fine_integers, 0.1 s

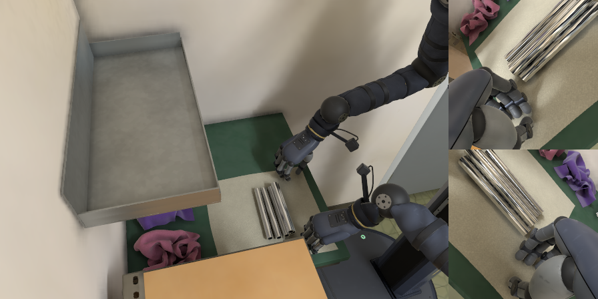R 357 -216 16, 0 0 -100, 98 19 0, 22, tips 15 30 124, 21 67 125, 4 68 125, -13 67 121, -28 68 109. L 375 -14 13, 0 0 -100, -97 26 0, 5, tips 16 -43 119, 21 -62 123, 4 -65 123, -12 -66 122, -28 -68 109. Camera 713 286 818, -18 -62 -76, -96 28 -1
35730,-21599,1620,20018,24210,12,2217,1524,3025,12359,2104,6660,12480,406,6825,12486,-1285,6654,12116,-2801,6830,10943,37488,-1428,1271,-19107,24910,29,548,1641,-4292,11889,2099,-6193,12300,383,-6487,12327,-1219,-6632,12158,-2782,-6810,10919

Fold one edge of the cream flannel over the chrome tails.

35989,-21573,1633,20024,24216,7,1900,1522,3116,12408,2107,6412,12527,402,6434,12486,-1285,6305,12121,-2752,6498,10943,37668,-1443,1121,-19095,24908,15,0,1841,-5815,11244,2000,-5186,11966,431,-5814,12190,-1219,-6280,12159,-2783,-6457,10920
